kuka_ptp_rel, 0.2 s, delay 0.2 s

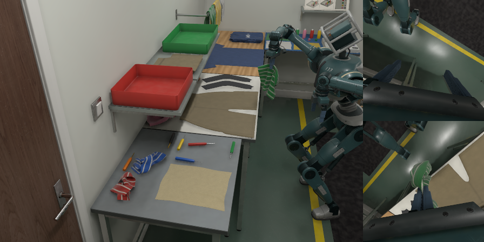R joints 127 38 -100 101 -59 97 -74, 409 -148 261, 0 0 -100, 69 72 0, 2. L joints 24 108 -6 131 -65 93 -143, 280 360 181, 0 0 -100, 0 100 0, 110. Torso joints 295. Base. Camera 1033 1931 1095, -1 -86 -51, -100 2 -3

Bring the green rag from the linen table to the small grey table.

R: PTP_REL {A1 0.01, A2 -0.09, A3 0.01, A4 -0.04, A5 0.01, A6 0.01, A7 0.05}
R: GRIP(0.0)
L: PTP_REL {A1 0.21, A2 -0.01, A3 -0.27, A4 -0.03, A5 -0.04, A6 -0.01, A7 -0.10}
SET_base({forward 10.8, left 36.5, turn_left -0.66})
